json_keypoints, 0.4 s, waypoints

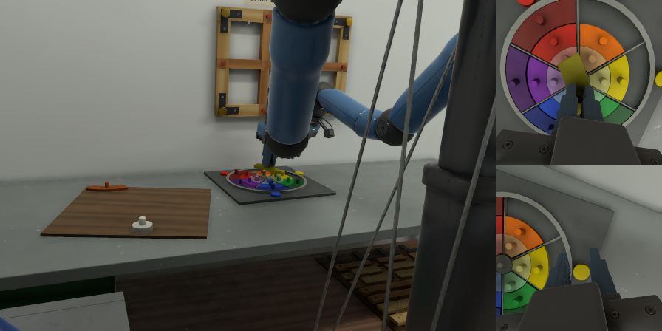R 706 -102 81, 32 21 -92, 54 -84 0, 28. L 627 24 77, 20 3 -98, 12 -99 0, 10. Base. Camera -574 552 409, 90 -35 -26, -35 -94 4
{"right": {"points": [667.0, -127.5, 191.5, 692.8, -81.8, 80.9, 718.9, -122.2, 80.7]}, "left": {"points": [602.7, 20.5, 194.5, 628.7, 8.6, 76.9, 625.1, 38.7, 77.0]}, "base": [0.0, 0.0, 0.000]}

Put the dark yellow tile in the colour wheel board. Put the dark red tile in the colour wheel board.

{"right": {"points": [666.5, -213.3, 190.7, 692.2, -168.0, 80.0, 718.2, -208.4, 79.9]}, "left": {"points": [635.3, -53.5, 194.8, 661.1, -60.8, 77.4, 658.8, -41.0, 77.4]}}
